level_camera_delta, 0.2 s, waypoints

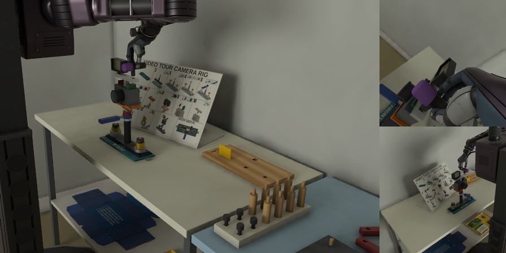R -181 311 1470, -2 100 1, -62 -2 78, 17, tips 14 25 104, 20 55 105, 5 55 105, -8 36 47, -18 35 43. Base. Camera 636, 1 34 94, 100 -3 0

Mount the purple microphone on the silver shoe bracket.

R501501500503495504485t501513496i499493498m500493497r500499501l500500500 B500500500
